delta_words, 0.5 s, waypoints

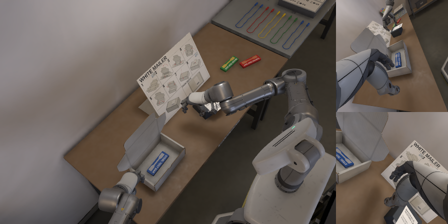R 41 1226 833, -8 100 2, -92 -8 38, 61, tips 12 12 134, 26 90 135, 7 90 135, -11 44 71. L -211 1214 448, 2 100 6, -29 6 -95, 62, tips 12 -12 134, 26 -90 136, 7 -90 136, -11 -43 71. Base. Camera 1376, -6 82 56, 100 7 0

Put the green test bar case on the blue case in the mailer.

R right 92 down 7 away 164 tipnear 1 cw 8 tipright 2 open 1t499500500i500500500m500500500r500500499 L right 0 close 1t500500500i500500500r500500500 B500500500
